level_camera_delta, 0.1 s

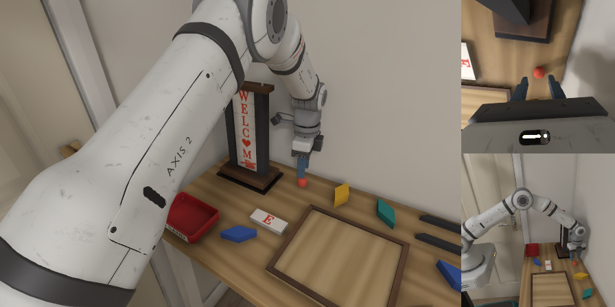R 174 464 612, 0 100 0, 45 0 89, 42. Base. Camera 526, -5 54 84, 100 8 0

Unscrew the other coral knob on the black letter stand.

R490446486500514500503 B500500500
